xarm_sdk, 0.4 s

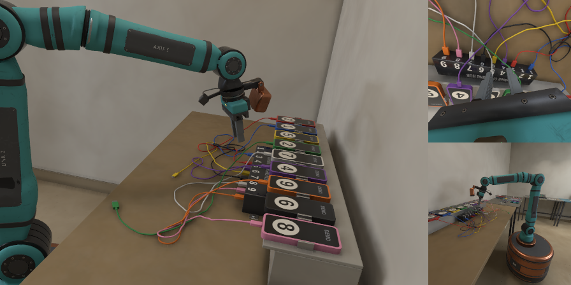R 654 163 149, 26 6 -96, -22 98 0, 30. Camera 495 -807 513, 8 92 -37, 99 -5 10
arm.set_servo_cartesian([654.2, 163.0, 149.4, -179.9, 15.6, -167.2])
arm.set_gripper_position(235)

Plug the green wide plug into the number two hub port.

arm.set_servo_cartesian([560.5, 101.1, 145.7, -180.3, 15.2, -142.3])
